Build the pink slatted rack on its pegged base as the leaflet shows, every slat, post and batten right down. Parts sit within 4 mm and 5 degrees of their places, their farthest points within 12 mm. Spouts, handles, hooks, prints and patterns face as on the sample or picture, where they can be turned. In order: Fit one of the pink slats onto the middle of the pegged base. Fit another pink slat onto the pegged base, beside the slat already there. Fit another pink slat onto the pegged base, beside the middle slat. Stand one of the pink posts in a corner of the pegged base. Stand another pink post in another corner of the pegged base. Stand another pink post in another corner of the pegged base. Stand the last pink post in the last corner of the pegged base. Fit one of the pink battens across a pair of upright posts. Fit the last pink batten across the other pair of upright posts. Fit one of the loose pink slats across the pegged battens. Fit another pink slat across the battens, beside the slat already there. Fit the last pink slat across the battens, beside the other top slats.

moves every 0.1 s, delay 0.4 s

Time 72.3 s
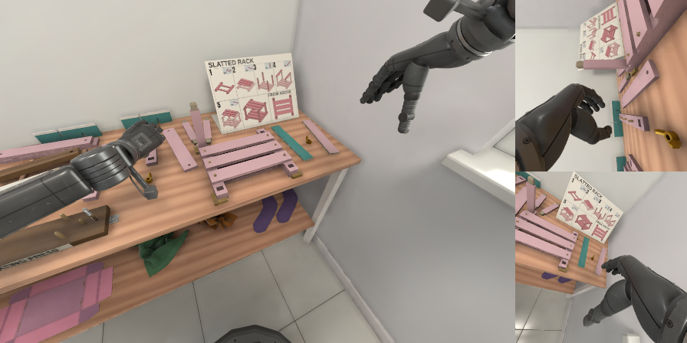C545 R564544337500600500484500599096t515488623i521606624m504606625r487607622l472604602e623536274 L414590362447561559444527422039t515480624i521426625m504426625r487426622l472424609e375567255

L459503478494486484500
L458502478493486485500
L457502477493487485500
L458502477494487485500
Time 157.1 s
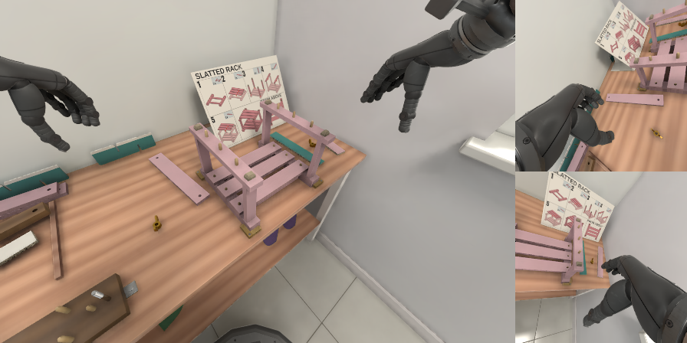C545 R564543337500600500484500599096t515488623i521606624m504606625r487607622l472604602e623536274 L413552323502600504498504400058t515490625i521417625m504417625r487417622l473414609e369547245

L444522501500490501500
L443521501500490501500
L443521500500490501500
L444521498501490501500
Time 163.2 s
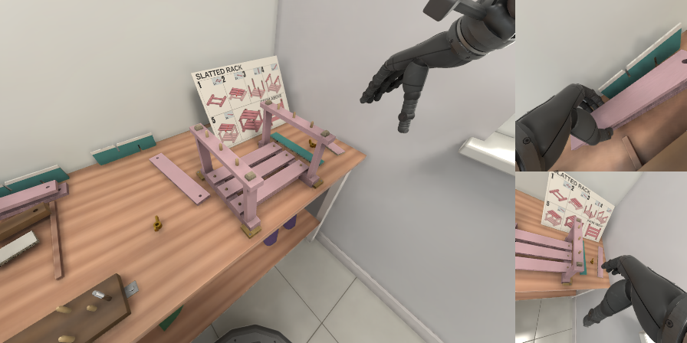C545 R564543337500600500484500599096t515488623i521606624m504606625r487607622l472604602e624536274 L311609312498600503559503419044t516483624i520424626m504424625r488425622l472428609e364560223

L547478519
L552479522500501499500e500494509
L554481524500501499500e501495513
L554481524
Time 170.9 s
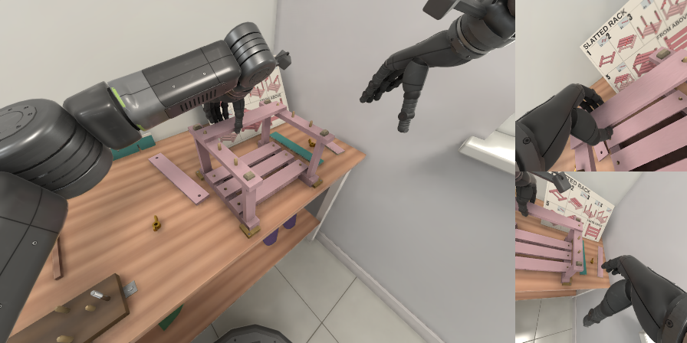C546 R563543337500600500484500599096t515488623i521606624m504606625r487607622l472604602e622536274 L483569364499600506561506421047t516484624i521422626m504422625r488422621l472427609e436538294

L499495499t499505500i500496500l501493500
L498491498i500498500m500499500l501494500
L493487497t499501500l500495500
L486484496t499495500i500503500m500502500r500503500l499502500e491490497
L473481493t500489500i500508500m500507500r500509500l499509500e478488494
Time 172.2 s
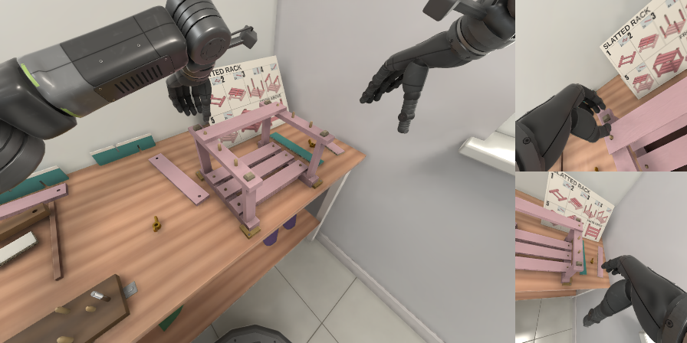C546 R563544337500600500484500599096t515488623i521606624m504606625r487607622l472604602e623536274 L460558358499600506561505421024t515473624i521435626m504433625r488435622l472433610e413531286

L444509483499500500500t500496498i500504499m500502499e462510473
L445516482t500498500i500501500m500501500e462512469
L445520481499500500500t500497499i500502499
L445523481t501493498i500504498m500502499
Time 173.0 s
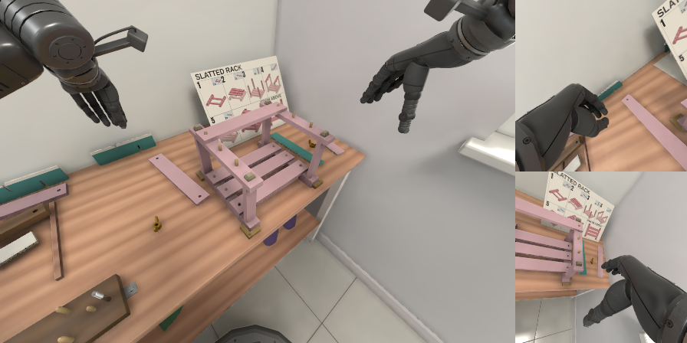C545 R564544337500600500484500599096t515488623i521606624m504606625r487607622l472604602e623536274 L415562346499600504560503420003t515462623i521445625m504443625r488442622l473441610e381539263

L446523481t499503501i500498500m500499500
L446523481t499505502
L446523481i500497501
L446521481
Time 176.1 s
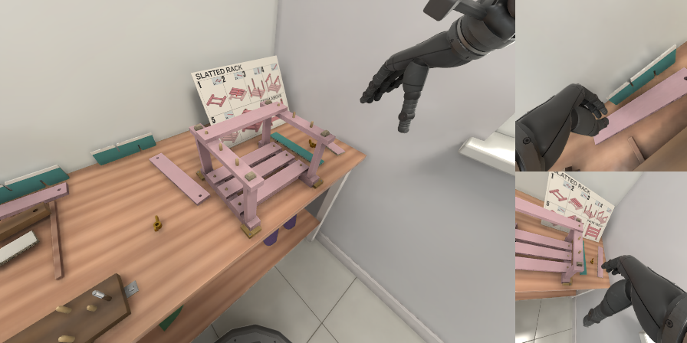C545 R564543337500600500484500599096t515488623i521606624m504606625r487607622l472604602e623536274 L312599313500600500559500419005t515463624i521443625m504443625r488442622l473441610e364555225

L501508499500499499500
L501516499
L501520500501499500500
L502522500
L502522499
L501518499
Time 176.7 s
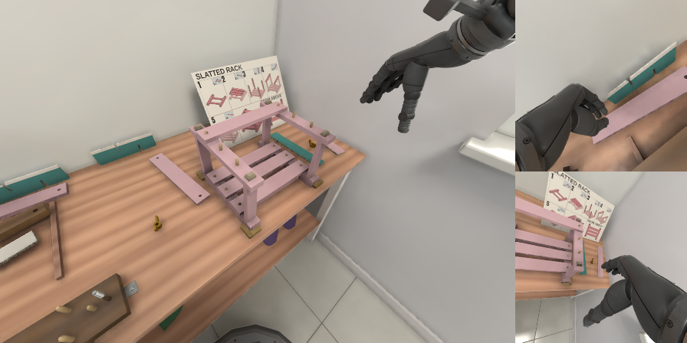C545 R564543337500600500484500599096t515488623i521606624m504606625r487607622l472604602e623536274 L312603313500600500559500420005t515463624i521443625m504443625r488442622l473441610e364556225

L501513499
L501508499
L501505499
L500502498
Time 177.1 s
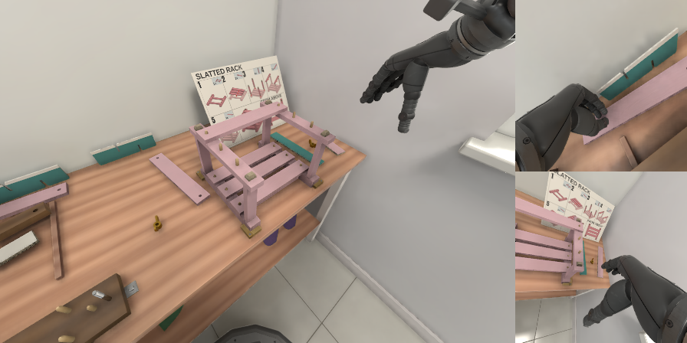C545 R564543337500600500484500599096t515488623i521606624m504606625r487607622l472604602e623536274 L312612313500600501560500420005t515463624i521443625m504443625r488442622l473441610e364558225

L498502497
L494502494
L491502491t500502500
L488502488
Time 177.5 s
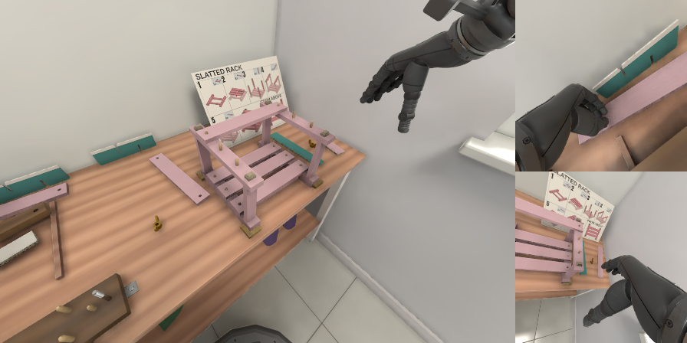C545 R564544337500600500484500599096t515488623i521606624m504606625r487607622l472604602e623536275 L312614313500600501560501420004t515462624i521443625m504443625r488442622l473441610e364558225

L487502487t498503501
L486502485
L485502485t499497499i500502499m500501500
L486502486t499494498i500504499m500502500
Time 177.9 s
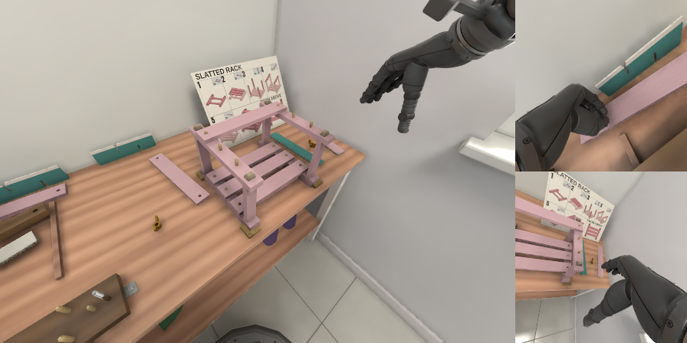C545 R564544337500600500484500599096t515488623i521606624m504606625r487607622l472604602e623536274 L309614310500600501560501420004t517462624i521443625m504443625r488442622l473441610e364558224

L488502488i500503499
L491501491t499498499
L494501493t499499500
L497498496t499500500
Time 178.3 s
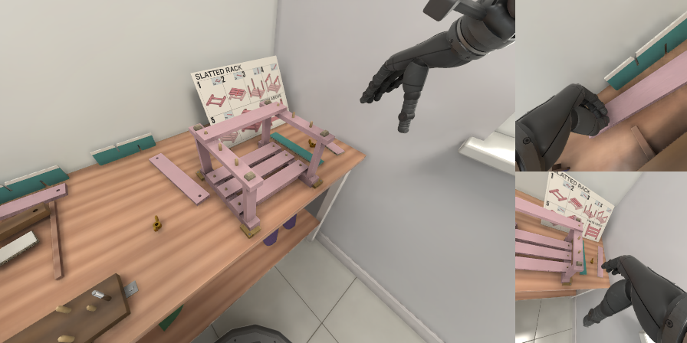C545 R564544337500600500484500599096t515488623i521606624m504606625r487607622l472604602e623536274 L304614306500600501560501420000t517458623i521446624m504445624r488442622l473441610e364559224

L499493497t499500500i500500501
L499485498t499501500m500498500
L500479499t499505502i500498501m500498501
L501480500
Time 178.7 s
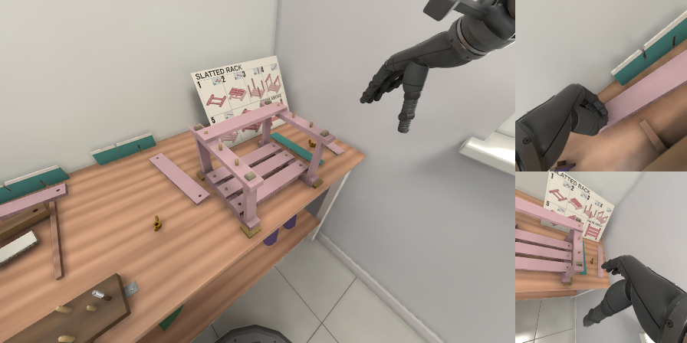C545 R564543337500600500484500599096t515488623i521606624m504606625r487607622l472604602e623536274 L302614304500600501560501420000t516458623i521446624m504446624r488442622l473441610e364559223

L501486499
L501492499
L501496499
hold
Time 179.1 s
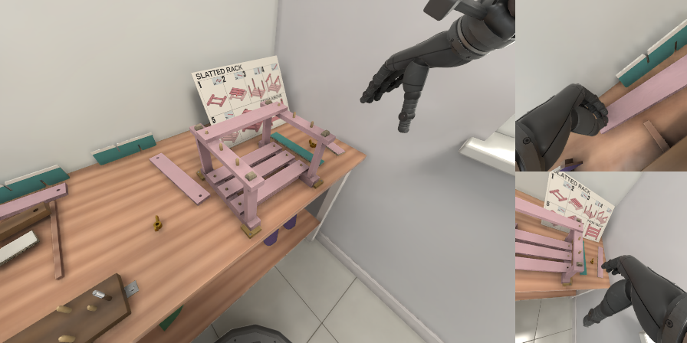C545 R564543337500600500484500599096t515488623i521606624m504606625r487607622l472604602e623536274 L301609304500600501560501420003t515462624i521444625m504443625r488442622l473441610e364557223

hold
hold
L504499503t500502500i500497500m500497500r500498500l500497500
L508499506i500498500m500498500l500498500
L510499508t500505500i500495500m500495500r500496500l500495500e501496500
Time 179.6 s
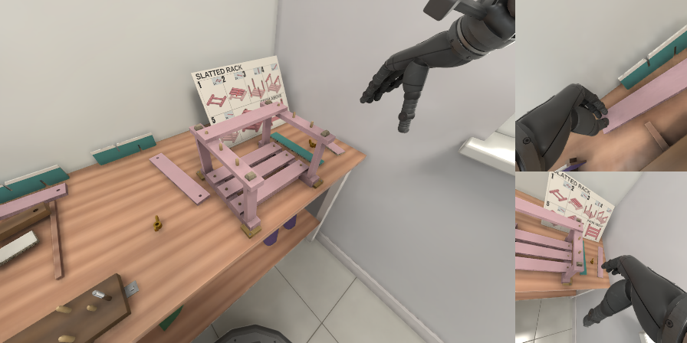C545 R564543337500600500484500599096t515488623i521606624m504606625r487607622l472604602e623536274 L301607304500600501560500420005t515463625i521444626m504443626r488442622l473441610e364557223

L510498507501500501500t500502500i500498500m500499500r500498500l500499500
L509498507t500506500i500494500m500494500r500494500l500494499
L509499506t500511500i500490500m500490500r500490500l500492500
L509499506t500515500i500485500m500485500r500485500l500489500
L508499506500500501500t500517500i500483500m500483500l500484500
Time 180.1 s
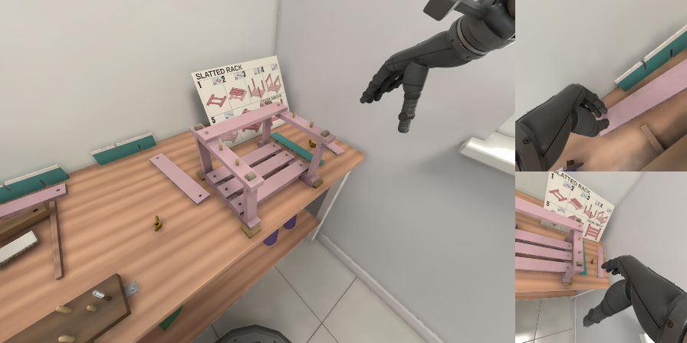C545 R564544337500600500484500599096t515488623i521606624m504606625r487607622l472604602e624536274 L304607307500600501560501420013t515467625i521439625m504439626r487439622l473437610e364556223

L508499506t500513500i500487500m500487500r500488500l500485500
L507498505r500491500
L506498504501499500500
L505498503
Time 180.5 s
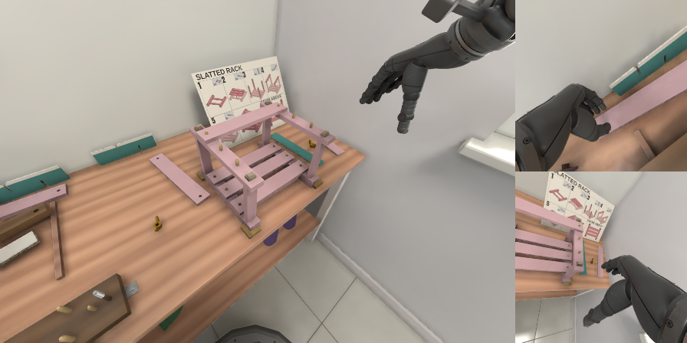C545 R564544337500600500484500599096t515488623i521606624m504606625r487607622l472604602e624536274 L307607309499600502560502420037t515479625i521427626m504427626r487427622l473427610e364556223

L505499502
L504498502
L503498501
hold
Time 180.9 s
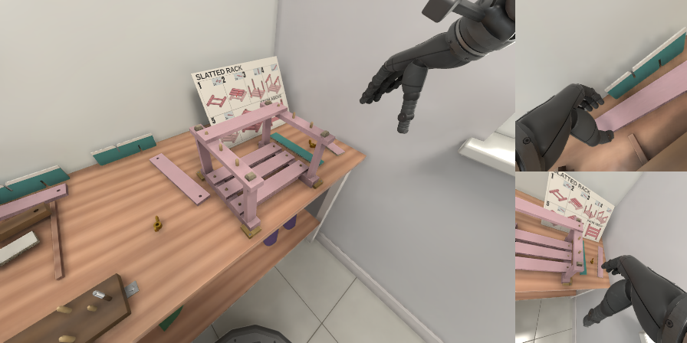C545 R564544337500600500484500599096t515488623i521606624m504606625r487607622l472604602e623536274 L309607312499600502560503420057t515489625i521417626m504417626r487416622l473414610e364556223

hold
hold
hold
L501502499500501501500
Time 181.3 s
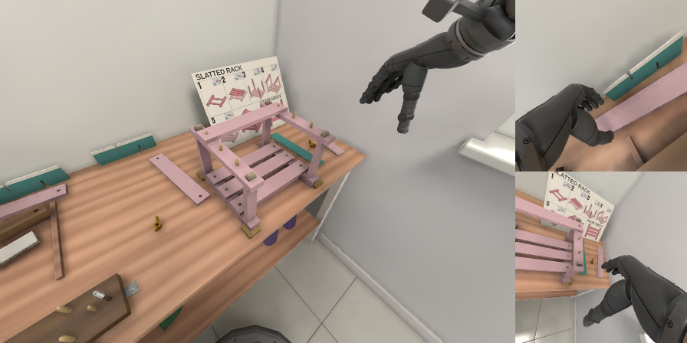C545 R564544337500600500484500599096t515488623i521606624m504606625r487607622l472604602e623536274 L311607313499600502560503420058t515490625i521417626m504417626r487416622l473414610e364556224

L501507499
L501513499
L500516500501500500500
L500516499
L500513499t500498500i500502500m500502500r500502500l500501500
L501509499t501495500l500502500
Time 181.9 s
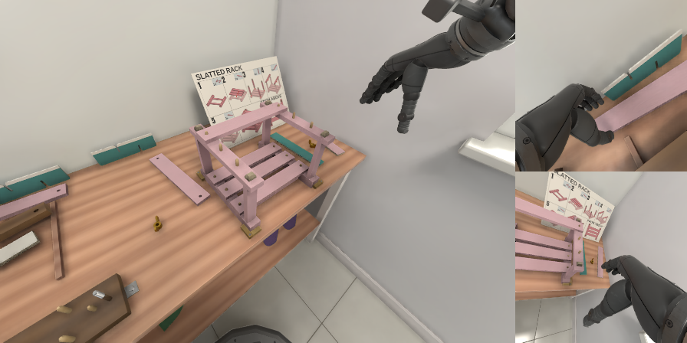C545 R564544337500600500484500599096t515488623i521606624m504606625r487607622l472604602e623536274 L310610312498600502560503420058t515490625i521417626m504417626r487416622l473414610e364557223

L501506500t500498500r500502500l500501500
Lt500496500i500502500m500502500l500501500
Lt500501500i499500500m500500499
L501501499
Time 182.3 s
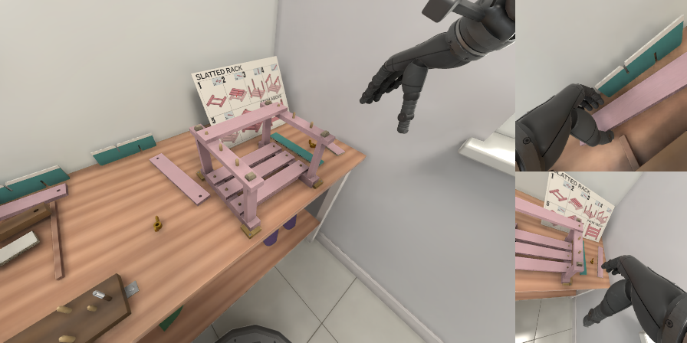C545 R564544337500600500484500599096t515488623i521606624m504606625r487607622l472604602e624536274 L310616313498600503560504420056t515489625i521418626m504418626r487417622l473415610e364559224

Lt500496500i500505500m500505500r500505500l500503500
Lm500505501
Li500505500r500505500l500503500
Lt501500500i500502500m500505500r500505500l500503500
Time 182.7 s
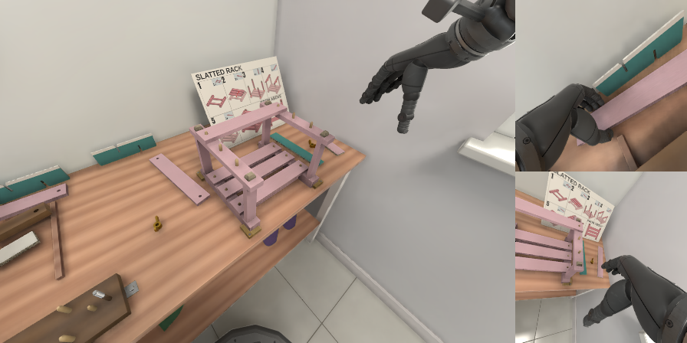C545 R564544337500600500484500599096t515488623i521606624m504606625r487607622l472604602e623536275 L310617313498600503560503420052t514486625i520419626m504419625r487418622l473417610e364559224

Lt501494499i500503499m500502499r500506500l500506500
Lt502483497i500508498m500504498l500507500
Lt502471494i500513498m500506498r500503499
Lt502469493i500513498r500504499
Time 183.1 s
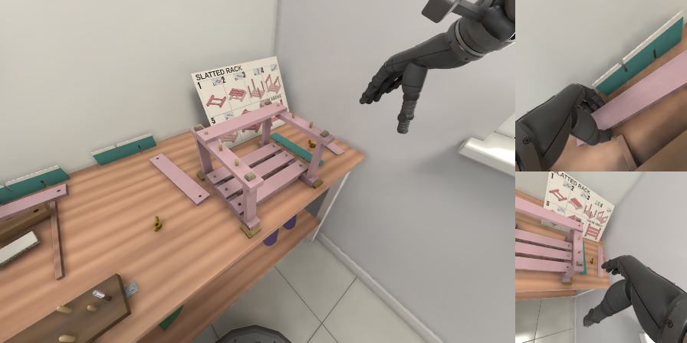C545 R564544337500600500484500599096t515488623i521606624m504606625r487607622l472604602e623536275 L310617313498600503560503420047t514486625i521424626m504424626r487424622l473420610e364559224

Li500515497m500508498l500502500
Lt502470493i499516497
hold
hold
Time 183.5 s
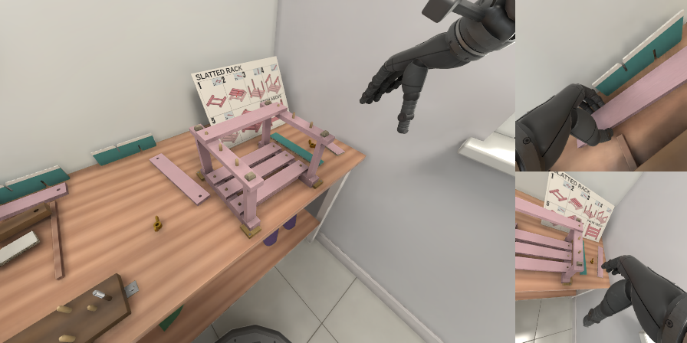C545 R564544337500600500484500599096t515488623i521606624m504606625r487607622l472604602e623536275 L310617313498600503560503420044t515484624i521425625m504425625r487426622l473427610e364559224

L501497499
L502492498
L504482496
L505474494t500470492m501508498r501504499
L506469493
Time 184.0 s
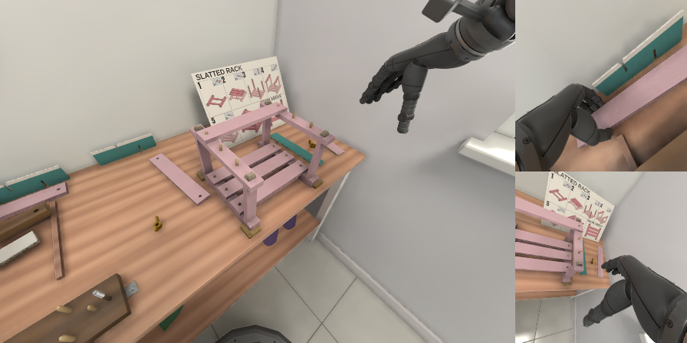C545 R564544337500600500484500599096t515488623i521606624m504606625r487607622l472604602e623536275 L310617312498600503560503420044t515484624i520425625m503425625r487426622l473428610e364559224

L505471493
L504478495
L503485497
L502492498
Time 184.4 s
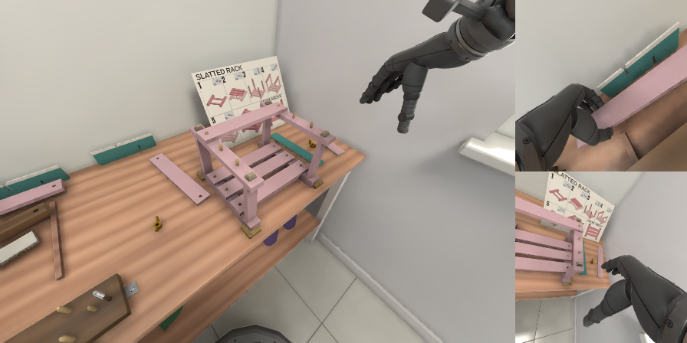C545 R564544337500600500484500599096t515488623i521606624m504606625r487607622l472604602e623536274 L312609311498600503560504420044t515484624i520425625m504425625r487426622l473428610e363557220

hold
hold
hold
L502496499
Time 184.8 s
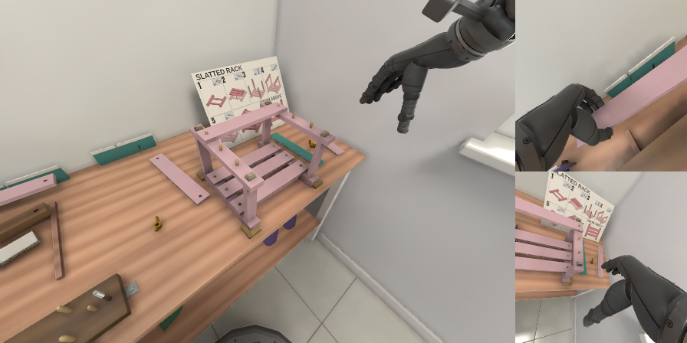C545 R564544337500600500484500599096t515488623i521606624m504606625r487607622l472604602e623536274 L313603309498600503560504420044t515483624i520425625m504425625r488426622l473428610e363555218

L504493499t499471492
L510487499
L517483500
L529478503
L538476507
L548475511
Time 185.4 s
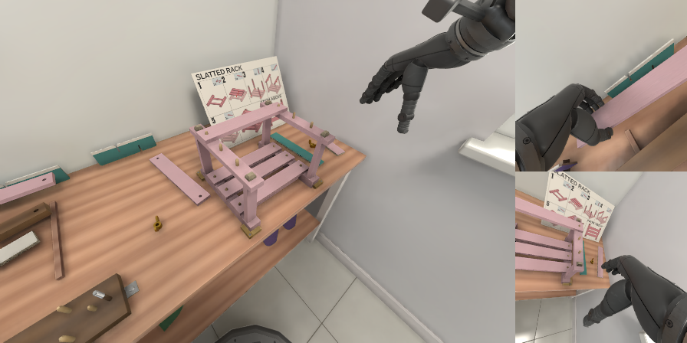C545 R564544337500600500484500599096t515488623i521606624m504606625r487607622l472604602e624536274 L314600309498600503560504420044t514484624i520425625m504425625r488425622l473428610e363555217

L553477514
L555477515
L556476516e500495513
L555477516
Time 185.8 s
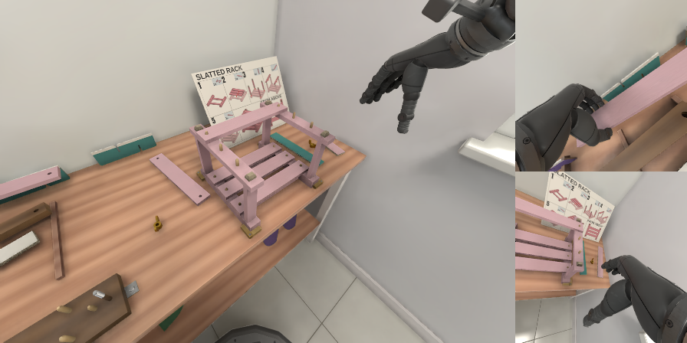C545 R564544337500600500484500599096t515488623i521606624m504606625r487607622l472604602e623536275 L326593311498600503560504420044t514484624i520425625m504425625r488425622l473428610e363554215

L554478515
L548481513
L539484510
L527489507
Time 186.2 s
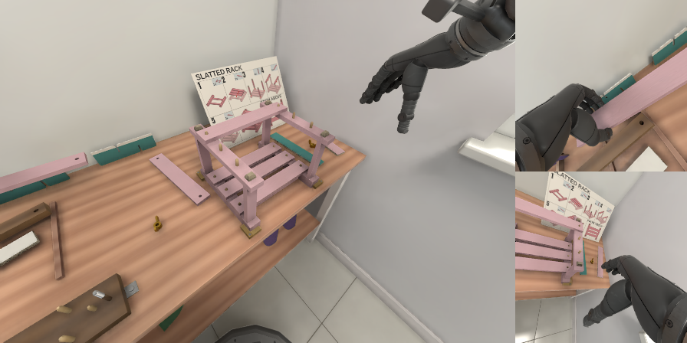C545 R564544337500600500484500599096t515488623i521606624m504606625r487607622l472604602e623536274 L347584317498600503560504420044t514484624i520425625m504425625r488425622l473428610e363552219

L516492504
L507496501
L503498500
hold
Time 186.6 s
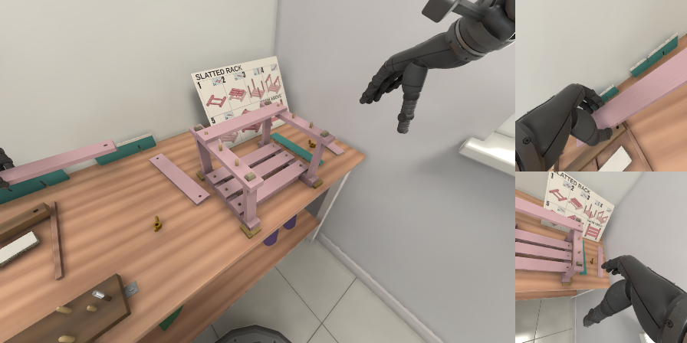C545 R564544337500600500484500599096t515488623i521606624m504606625r487607622l472604602e623536274 L365577322498600503560504420044t514484624i520425625m504425625r488425622l473428610e364551227

hold
hold
hold
L500499499
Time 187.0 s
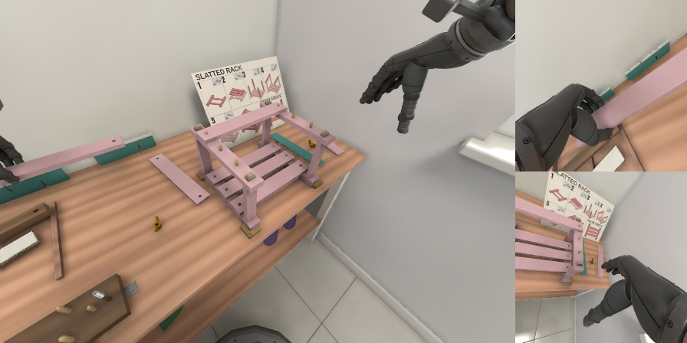C545 R564544337500600500484500599096t515488623i521606624m504606625r487607622l472604602e623536274 L368576323498600503560504420044t514484624i520425625m504425625r488425622l473428610e364551228

L499499499
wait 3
B499496500
B497484500
B495468499
B493456499
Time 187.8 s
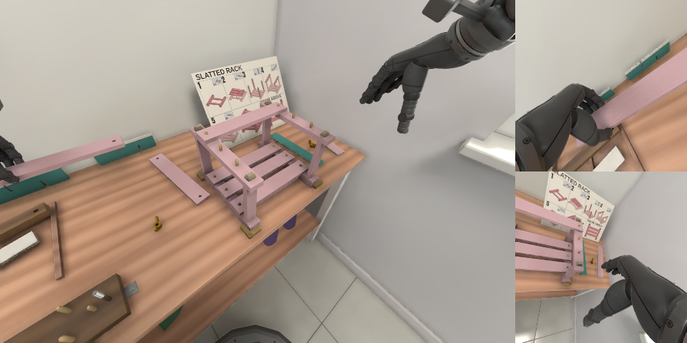C545 R564544337500600500484500599096t515488623i521606624m504606625r487607622l472604602e623536274 L367576323498600503560504420044t514484624i520425625m504425625r488425622l473428610e364551228

L508495500 B492453498
B493460499
B496475499
hold
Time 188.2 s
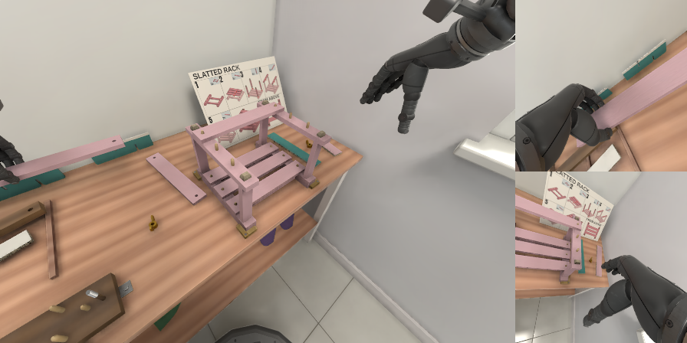C545 R565544337501600500484500599096t515488623i521606624m504606625r487607622l472604602e625536274 L369577323498600503560503420044t514484624i520425625m504425625r488425622l473428610e366551229

hold
hold
hold
hold
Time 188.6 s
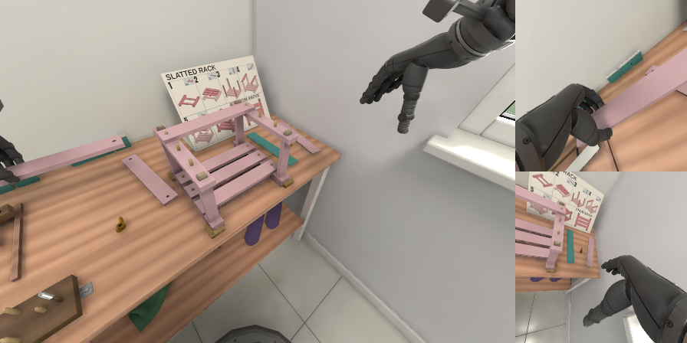C545 R563544337499600500484500599096t515488623i521606624m504606625r487607622l472604602e620536275 L366575323497600503560504420044t514484624i520425625m504425625r488425622l473428610e361551228

hold
hold
hold
L506496500501500500500
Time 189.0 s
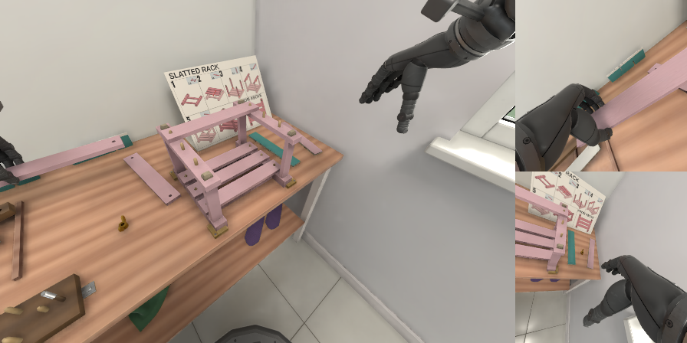C545 R564544337500600500484500599096t515488623i521606624m504606625r487607622l472604602e624536274 L368577323498600503560503420044t514484624i520425625m504425625r488425622l473428610e365551228

L515491500502500499500
L529482501504499498500
L541476501505499498500
L549471502506499498500
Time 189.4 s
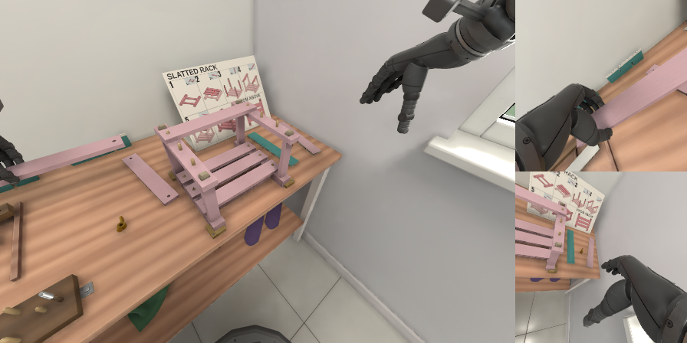C545 R564544337500600500484500599096t515488623i521606624m504606625r487607622l472604602e623536274 L368576323498600503560504420044t514484624i520425625m504425625r488425622l473428610e364551228

R501499499 L553471503506499497500
L554474506505499497500e509489529
L555478510e513485536
L555485515500500500500
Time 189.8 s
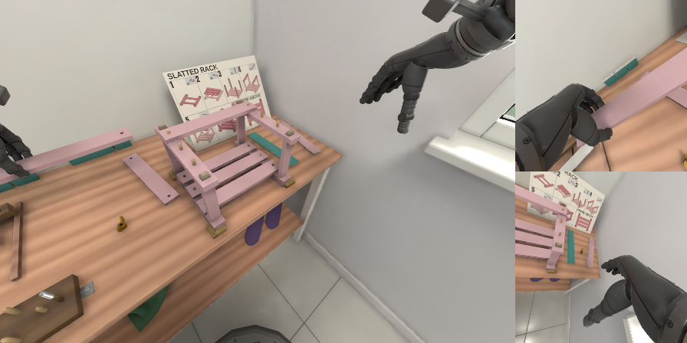C545 R564544337500600500484500599096t515488623i521606624m504606625r487607622l472604602e623536274 L382568325500600510561507421044t514484624i520425625m504425625r488425622l473428610e365550233

L556490520497500500500t501471493i501516496r500504499
L557493523496501501500
L557493523496501501500
L557494522496501501500e539481545
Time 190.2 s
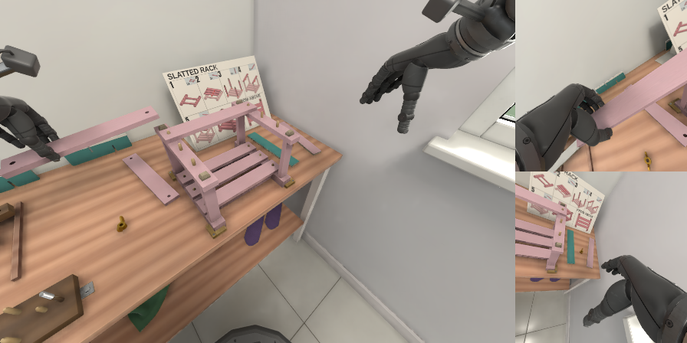C545 R564544337500600500484500599096t515488623i521606624m504606625r487607622l472604602e623536274 L401560328503599514562510422044t514484624i520425625m504425625r488425622l473428610e370544247

L557495522496500501500e541470537
L556494522496500501500e543466531
L556495521497500501500e549473532
L557497518498500501500e549477528
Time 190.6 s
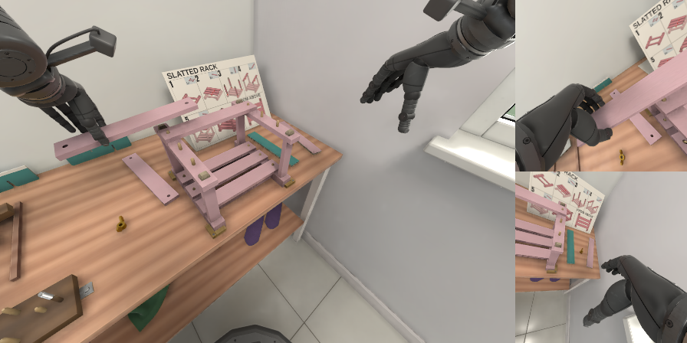C545 R564544337500600500484500599096t515488623i521606624m504606625r487607622l472604602e623536274 L427557338501600508561505421044t514484624i522425625m504425625r487425621l473428610e384539267

L556501513e549483523
L550504508501499501500e543489519
L541508505
L526508502
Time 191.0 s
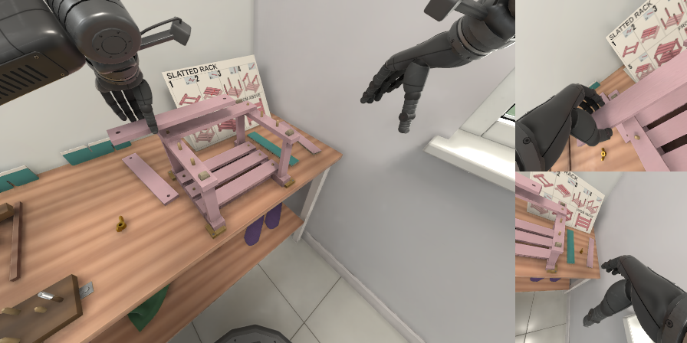C545 R564544337500600500484500599096t515488623i521606624m504606625r487607622l472604602e623536274 L446556345500600503561503421044t514484624i522425625m504425625r487425621l473428610e402527279

L512507500
hold
L500501499t502471493
hold
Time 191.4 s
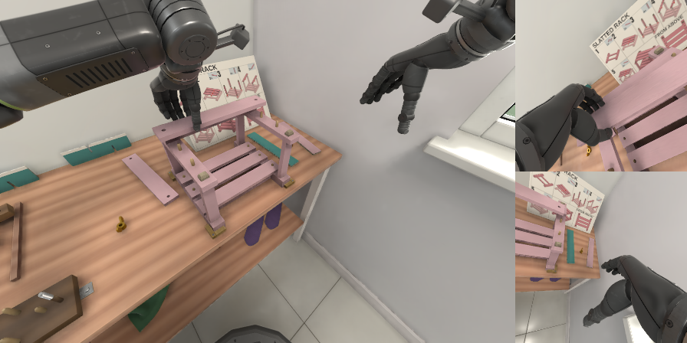C545 R564544337500600500484500599096t515488623i521606624m504606625r487607622l472604602e623536274 L465559349498600503562504421044t514484624i522425625m504425625r487425621l473428610e416525285

hold
hold
hold
L498499498501499500500
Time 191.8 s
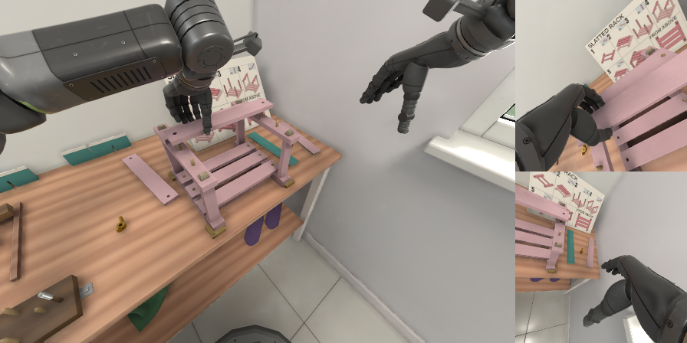C545 R564544337500600500484500599096t515488623i521606624m504606625r487607622l472604602e623536274 L467560349498600503562504421044t514484624i522425625m504425625r487425621l473428610e417526286

hold
L498499498
hold
hold
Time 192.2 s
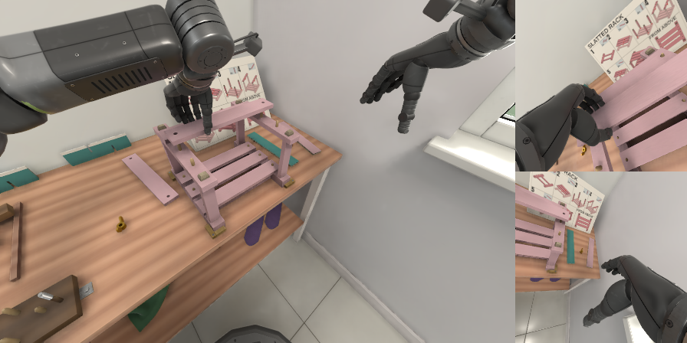C545 R564544337500600500484500599096t515488623i521606624m504606625r487607622l472604602e623536274 L467560349498600504562504422044t514484624i522425625m504425625r487425621l473428610e417526286

hold
L499500499499500500500
L499503499
L500506498498500500500
L500507498
L499507498
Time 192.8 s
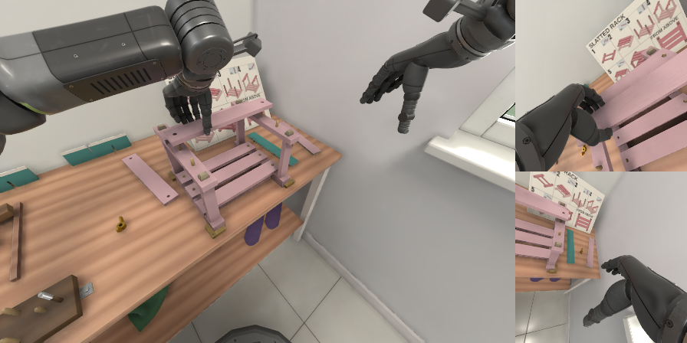C545 R564544337500600500484500599096t515488623i521606624m504606625r487607622l472604602e623536274 L467560349498600504562504422044t514484624i522425625m504425625r487425621l473428610e417526286

L499507499
L499507499
L499507499t503470493i499516497
L499505499
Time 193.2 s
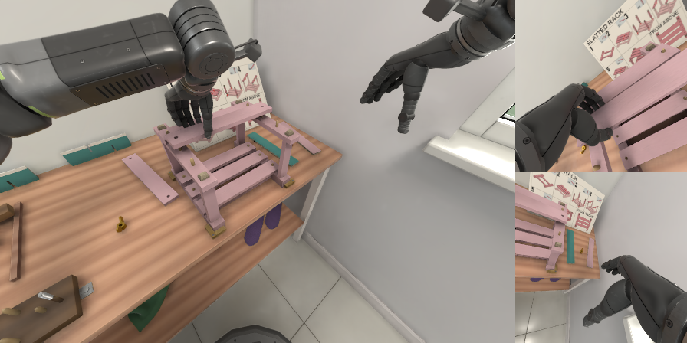C545 R564544337500600500484500599096t515488623i521606624m504606625r487607622l472604602e623536274 L467563349498600502562503422044t514484624i522425625m504425625r487425621l473428610e417527286

L499503499
L499501499
hold
hold
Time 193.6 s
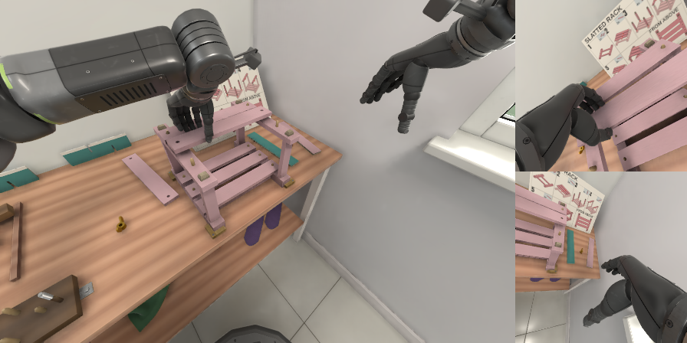C545 R564544337500600500484500599096t515488623i521606624m504606625r487607622l472604602e623536274 L467566349498600502562503422044t515484624i522425625m504425625r487425621l473428610e416529287

hold
L499501498
L499503498
L499508498
L499512498
L499514498
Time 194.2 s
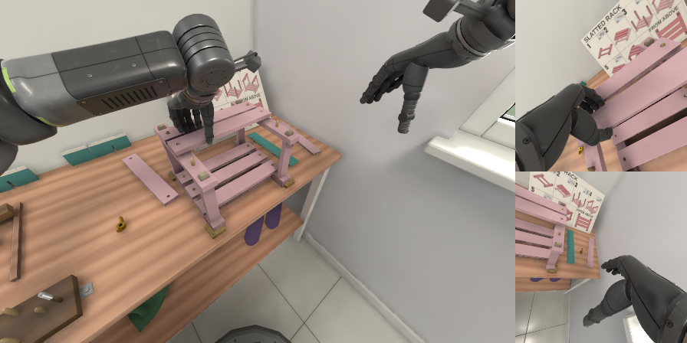C545 R564544337500600500484500599096t515488623i521606624m504606625r487607622l472604602e623536274 L467567349498600502562503422044t515484624i522425625m504425625r487425621l473428610e416529287

L499519498
L499521498
L499521498
Lr500503500
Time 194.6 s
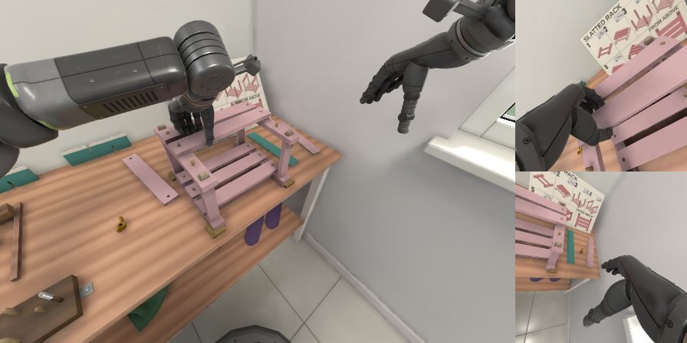C545 R564544337500600500484500599096t515488623i521606624m504606625r487607622l472604602e623536274 L467569349498600503562504422044t515483624i522425625m504425625r487425621l473428610e415531287

hold
hold
hold
hold
